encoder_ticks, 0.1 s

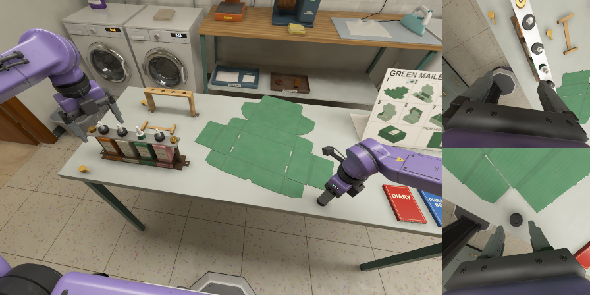R joints 124 62 36 115 74 74 -18, 443 -304 63, 0 0 -100, 67 -74 0, 50. L joints 142 72 48 103 -36 -117 -63, 465 400 257, 0 1 -100, 80 -61 -1, 94. Torso joints 800. Base. Camera 125 10 650, 62 8 -78, 13 -99 0
3464,2750,2455,3359,2895,2890,1845,50,3665,2871,2590,3216,1643,716,1335,94,800,0,0,2048

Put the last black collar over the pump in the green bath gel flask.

3396,2728,2459,3335,2885,2826,1882,49,3665,2872,2590,3216,1643,715,1334,94,800,0,0,2048
